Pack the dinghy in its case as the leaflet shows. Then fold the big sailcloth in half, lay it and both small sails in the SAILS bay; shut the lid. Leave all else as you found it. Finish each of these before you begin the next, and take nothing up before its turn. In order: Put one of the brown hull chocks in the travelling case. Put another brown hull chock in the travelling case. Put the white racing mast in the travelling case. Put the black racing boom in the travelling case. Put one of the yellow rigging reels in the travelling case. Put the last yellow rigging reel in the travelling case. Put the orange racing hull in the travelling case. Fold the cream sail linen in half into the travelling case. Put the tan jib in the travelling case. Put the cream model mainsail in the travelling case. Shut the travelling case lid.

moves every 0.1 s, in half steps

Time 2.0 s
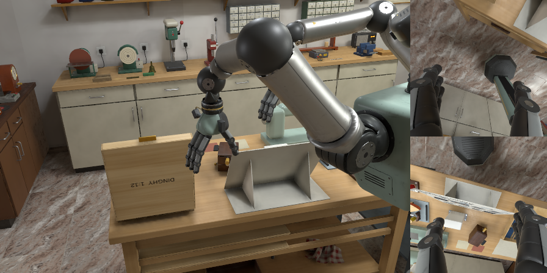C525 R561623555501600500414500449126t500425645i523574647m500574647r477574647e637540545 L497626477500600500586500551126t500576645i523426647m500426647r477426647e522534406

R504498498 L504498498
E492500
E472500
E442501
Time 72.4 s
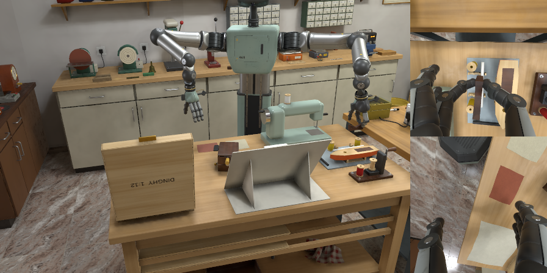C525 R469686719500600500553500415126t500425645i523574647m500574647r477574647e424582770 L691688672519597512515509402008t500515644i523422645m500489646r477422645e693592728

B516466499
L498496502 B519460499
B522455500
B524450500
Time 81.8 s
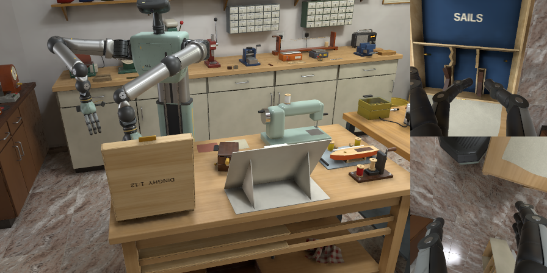C525 R334686691500600500553500415126t500425645i523574647m500574647r477574647e291582743 L413695603514597481403510480020t500520645i523397629m500482647r477397629e452600665

hold
hold
hold
hold
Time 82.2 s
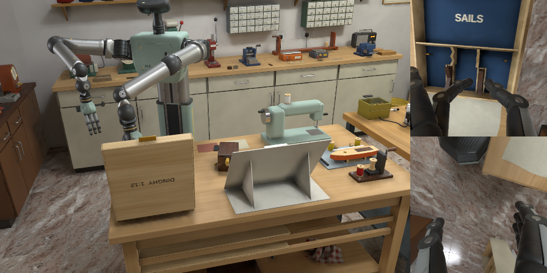C525 R334686691500600500553500415126t500425645i523574647m500574647r477574647e291582743 L413695603514597482403510480020t500520645i523397629m500482647r477397629e453599665

B498506502
B493516506
B488528510
B484539514
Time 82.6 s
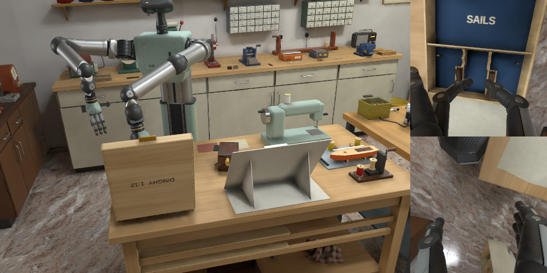C525 R341687690501600500554499416126t500425645i523574647m500574647r477574647e299582741 L422695604515597482403511478020t500520645i523397629m500482647r477397629e462599666

B481547517
B478553519
L501498504 B476556520
B476557521
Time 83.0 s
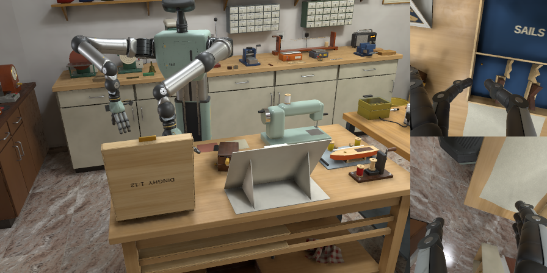C525 R377686690500600500560500420126t500425645i523574647m500574647r477574647e326582738 L462695608515597483404510472020t500520645i523397629m500482647r477397629e493599672

B476557521
B477554520
B479549518
B483541516
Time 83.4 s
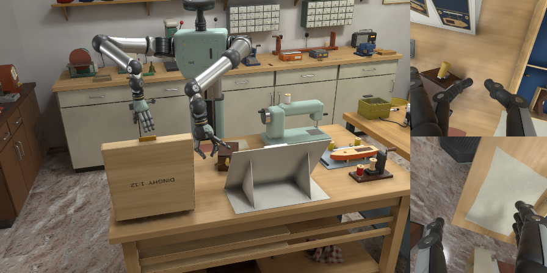C525 R407686691500600500564500423126t500425645i523574647m500574647r477574647e353582736 L497695615516597484406510467020t500520645i523397629m500482647r477397629e524599681

B487531512
L494500502500500498500 B492521508
B497509503
hold
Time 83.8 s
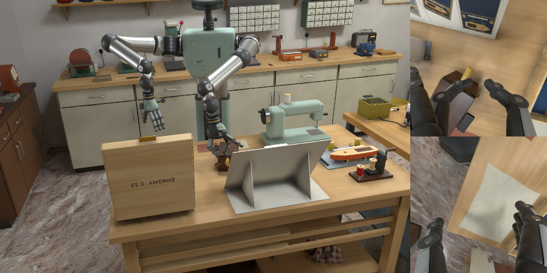C525 R417686691500600500566500425126t500425645i523574647m500574647r477574647e365582735 L508695617517597484407510465020t500520645i523397629m500482647r477397629e536599685

hold
hold
hold
hold
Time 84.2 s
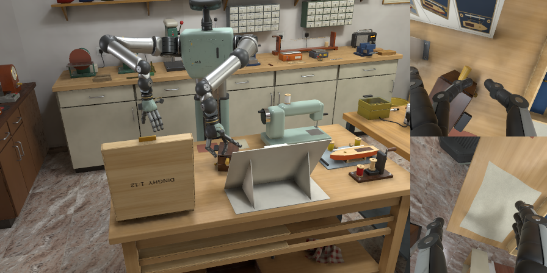C525 R415686691500600500566500425126t500425645i523574647m500574647r477574647e365582736 L507695617517597484407511465020t500520645i523397629m500482647r477397629e536599685

hold
hold
hold
hold
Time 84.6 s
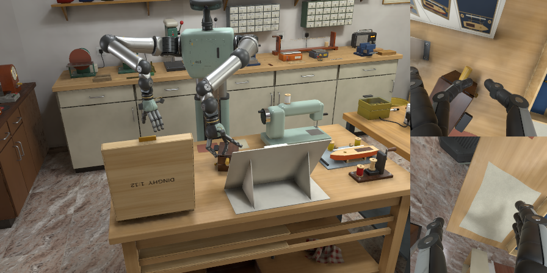C525 R415686691500600500566500425126t500425645i523574647m500574647r477574647e365582736 L507695617517597484407511465020t500520645i523397629m500482647r477397629e536599685

L535494529498492502500
L570488553498484504500
L587482560496480506500
L587486564496480508500
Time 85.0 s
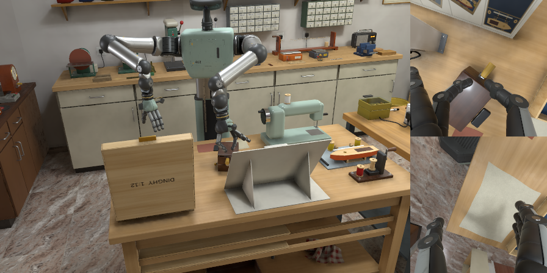C525 R416686691500600500566500425126t500425645i523574647m500574647r477574647e365582736 L519693626517597484411508456020t500520645i523397629m500482647r477397629e557594682

L587488562498478506500
L589490560498478506500
L590492554498478506500
L596494550498476506500
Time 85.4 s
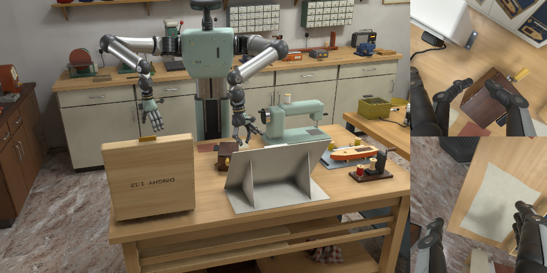C525 R415686691500600500566500425126t500425645i523574647m500574647r477574647e365582736 L540691640514598484420502439020t500520645i523397629m500482647r477397629e584591687

L600496544498476506500
L602498542498476506500
L600498540500478506500
L602498540500478506500
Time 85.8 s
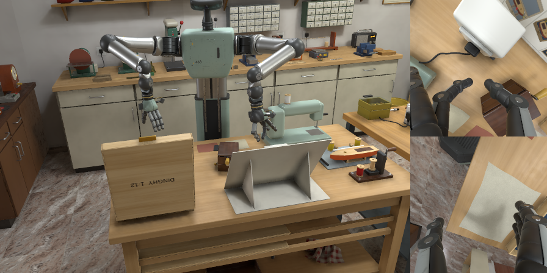C525 R416686691500600500566500425126t500425645i523574647m500574647r477574647e365582736 L562691649512598485433497426020t500520645i523397629m500482647r477397629e606592697

L600498540498476504500
L600498540498476504500
L600498536498476506500
L600500534498478506500
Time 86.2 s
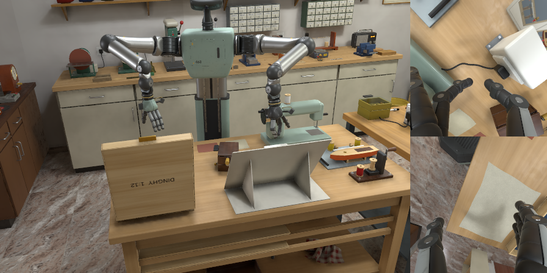C525 R416686691500600500566500425126t500425645i523574647m500574647r477574647e365582736 L584691658510598486447493415020t500520645i523397629m500482647r477397629e624593714

L601500532498476504500
L601498530498476504500
L603496526498476506500
L603498524500476506500
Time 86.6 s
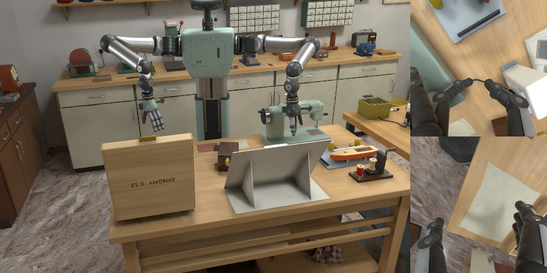C525 R416686691500600500566500425126t500425645i523574647m500574647r477574647e365582736 L607691664508599486464490407020t500520645i523397629m500482647r477397629e635596731

L603498524500476506500
L603498524498476504500
L603498522498476504500
L603498522498476504500
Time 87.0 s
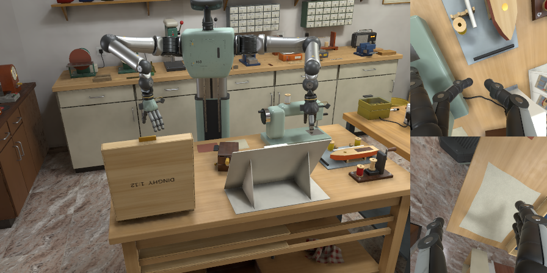C525 R416686691500600500566500425126t500425645i523574647m500574647r477574647e365582736 L627691668506599487480489403020t500520645i523397629m500482647r477397629e640598745

L603500518498476504500
L605500516500476506500
L602502510500476506500
L602504502500476504500
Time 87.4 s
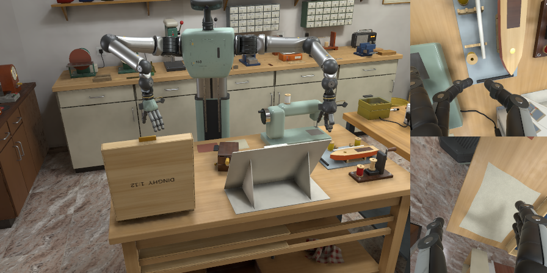C525 R416686691500600500566500425126t500425645i523574647m500574647r477574647e365582736 L654692671504599488501488401020t500520645i523397629m500482647r477397629e642599750

L602506496500478504500
L598510494500478504500
L588524492500480502500e480500443
L574540493498482502500
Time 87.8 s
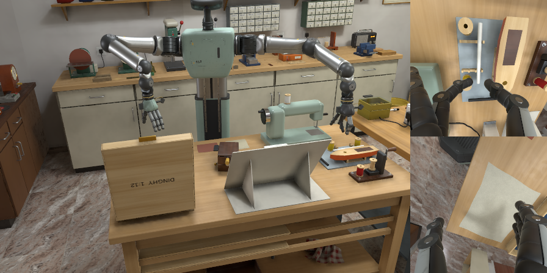C525 R416686691500600500566500425126t500425645i523574647m500574647r477574647e365582735 L672696670502599489516489402020t500520645i523397629m500482647r477397629e639600740

L548552494498488500500
L520562501
L504542504
L498514504
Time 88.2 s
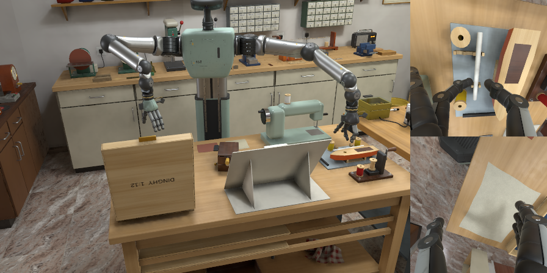C525 R416686691500600500566500425126t500425645i523574647m500574647r477574647e365582736 L679707669502599488521488403020t500520645i523397629m500482647r477397629e635604732

hold
L498496504500500500500
hold
hold
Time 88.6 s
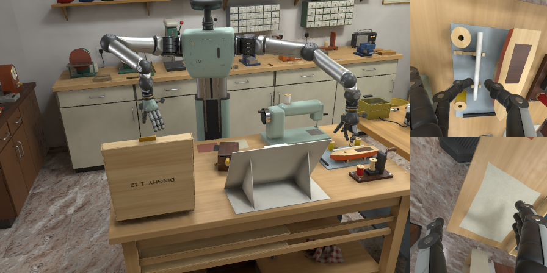C525 R416686691500600500566500425126t500425645i523574647m500574647r477574647e365582736 L679707669502599488521488403020t500520645i523397629m500482647r477397629e635604732

hold
hold
hold
L494496502
hold
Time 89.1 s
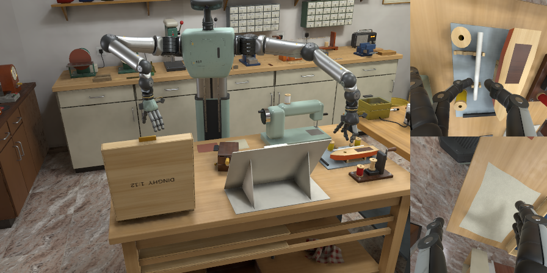C525 R416686691500600500566500425126t500425645i523574647m500574647r477574647e365582736 L679707669502599488521488403020t500520645i523397629m500482647r477397629e635604732

hold
L498518502
L498538500
L498540500
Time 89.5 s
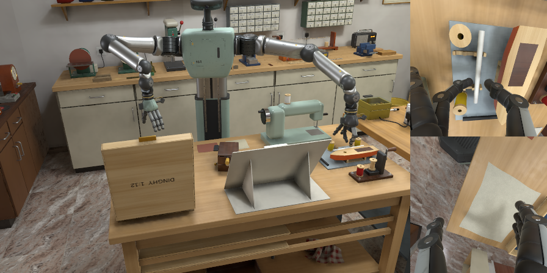C525 R416686691500600500566500425126t500425645i523574647m500574647r477574647e365582736 L679710669502599488521488403020t500520645i523397629m500482647r477397629e634607731

L498532500
L498528502
L496526504
L498516504
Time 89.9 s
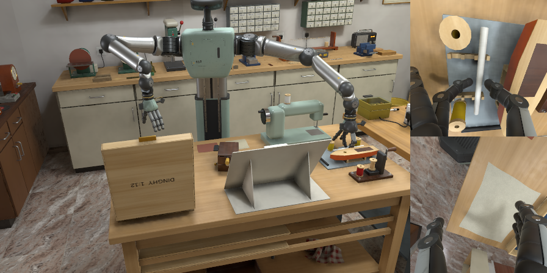C525 R416686691500600500566500425126t500425645i523574647m500574647r477574647e365582736 L679718669502599488521488403020t500520645i523397629m500482647r477397629e633611728

hold
L498496500
Lt500498500m500502500
Lt500495500m500505500
Lt500495500m500505500
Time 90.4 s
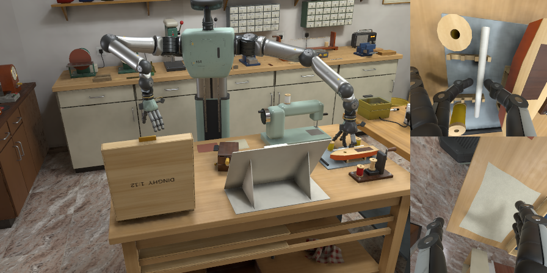C525 R416686691500600500566500425126t500425645i523574647m500574647r477574647e365582736 L679720669503599488521488403019t500519645i523397629m500482647r477397629e632611728

Lt500495500m500505500
Lt500499500m500505500
Lm500505500
Lm500505500
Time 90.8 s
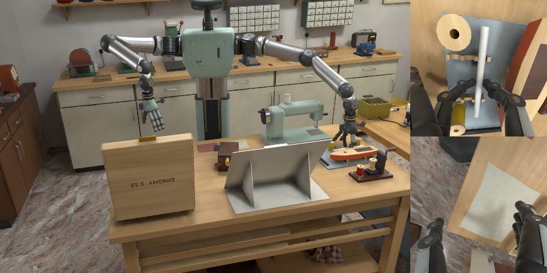C525 R416686691500600500566500425126t500425645i523574647m500574647r477574647e365582736 L679719669503599488521488403010t500516645i523397629m500488647r477397629e632611728

Lt500497499m500503499
Lt500493498i500501501m500507497r500502501
Lt500490496i500505504m500511494r500505504
Lt500490496i500507506m500512494r500506505
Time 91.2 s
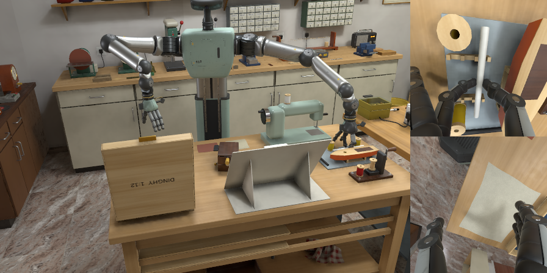C525 R416686691500600500566500425126t500425645i523574647m500574647r477574647e365582736 L679720669503599488521488403007t500515645i523400632m500490646r477400632e632611728

Lt500490496i500507505m500513494r500506505
Li500506505r500506505
Li500506505r500506505
Li500507504r500507505
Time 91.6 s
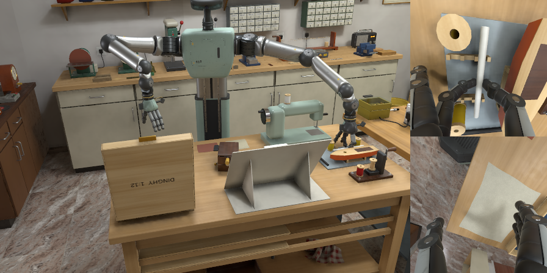C525 R416686691500600500566500425126t500425645i523574647m500574647r477574647e365582736 L679720669503599488521488403006t500515645i523407637m500490646r477407637e632611728

L498492502
L498472502i500505503
L498450502i500507504r500504502
L498440504
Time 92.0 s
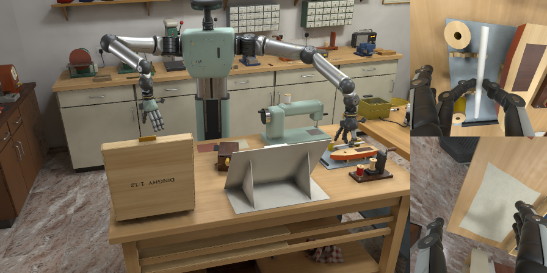C525 R416686691500600500566500425126t500425645i523574647m500574647r477574647e365582736 L679714669503599488521488403006t500514645i523414641m500490646r477412641e634608730

L498440502i500506503r500504502
L498438502i500504502r500505502
L498436502
L498428502i500503501r500505502
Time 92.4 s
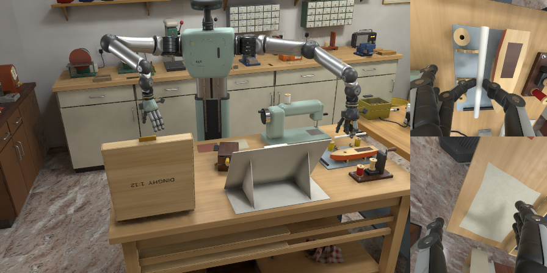C525 R416686691500600500566500425126t500425645i523574647m500574647r477574647e365582735 L679699669502599488521488403006t500514645i523420644m500490646r477419643e636602734

L500418502r500504502
L498412502
L498420502
L498452502
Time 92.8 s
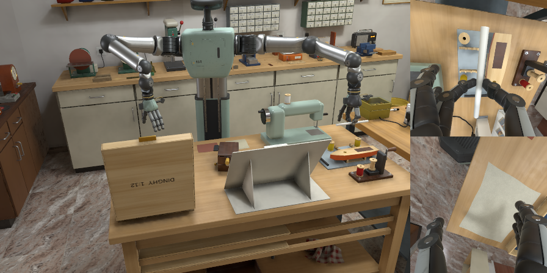C525 R416686691500600500566500425126t500425645i523574647m500574647r477574647e365582735 L679683669502599488521488403006t500514645i523422645m500490646r477422645e638597738

L498482502
hold
hold
hold
hold
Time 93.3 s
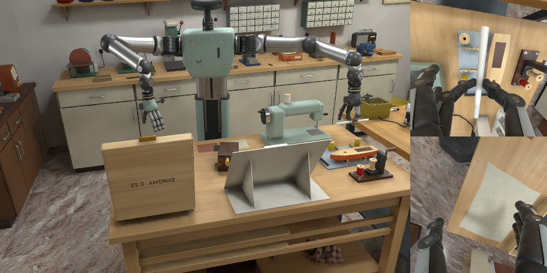C525 R416686691500600500566500425126t500425645i523574647m500574647r477574647e365582735 L679682669502599488521488403006t500514645i523422645m500490646r477422645e638596737

B501497499
B504489496
B508478492
B513467488
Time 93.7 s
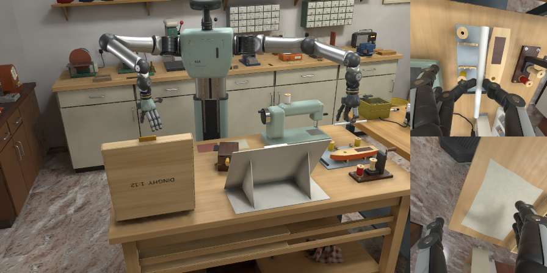C525 R411685691500600500565500424126t500425645i523574647m500574647r477574647e359582736 L674683666501599488520488403006t500514645i523422645m500490646r477422645e632596734

B516457485
B519449482
B520444480
B521441479
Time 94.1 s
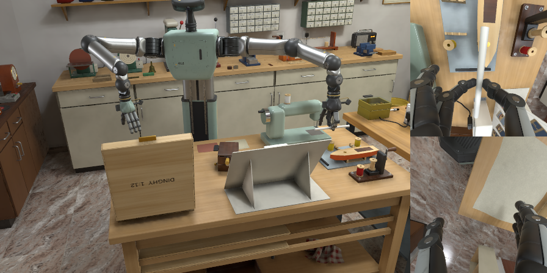C525 R386686690500600500561500421126t500425645i523574647m500574647r477574647e334582738 L647682652501599488515488402006t500514645i523422645m500490646r477422645e607596721

B521440478
B520444479
B519447481
B517454484
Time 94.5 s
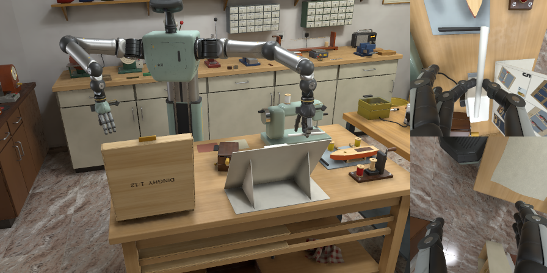C525 R353686691500600500556500417126t500425645i523574647m500574647r477574647e305582741 L612682636501599488509488401006t500514645i523422645m500490646r477422645e576596708

B514463486
B510474490
B506485495
hold
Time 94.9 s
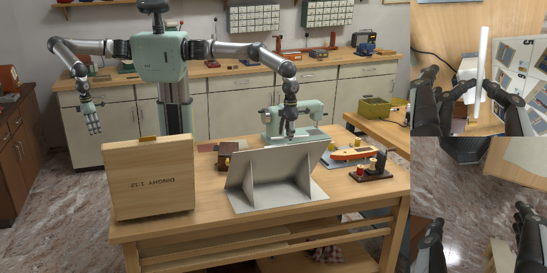C525 R333686692501600500553500415126t500425645i523574647m500574647r477574647e291582744 L589681627501599488505488401006t500514645i523422645m500490646r477422645e561596702

hold
hold
hold
hold
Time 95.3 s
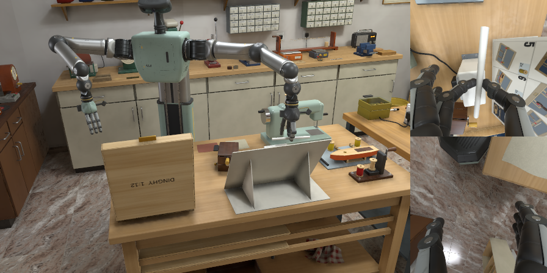C525 R335686692500600500553500415126t500425645i523574647m500574647r477574647e291582743 L591682628500599488505488401006t500514645i523422645m500490646r477422645e561596702

hold
hold
hold
hold
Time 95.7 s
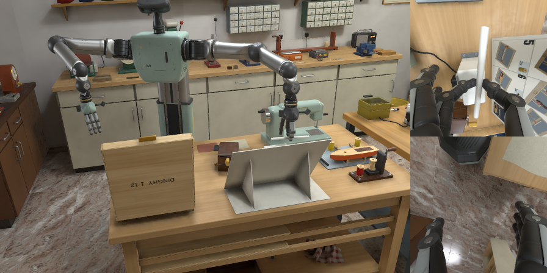C525 R334686692500600500553500415126t500425645i523574647m500574647r477574647e291582743 L590682627500599488505488401006t500514645i523422645m500490646r477422645e561596701

hold
L454498493
L411498486500498500500
L397498484
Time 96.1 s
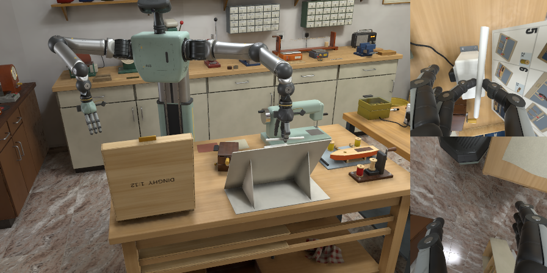C525 R335686692500600500553500415126t500425645i523574647m500574647r477574647e291582743 L581682625500599488506488401006t500514645i523422645m500490646r477422645e562596703

L397498484500496500500
L398500482
L399502484500498500500
L399500484500498500500
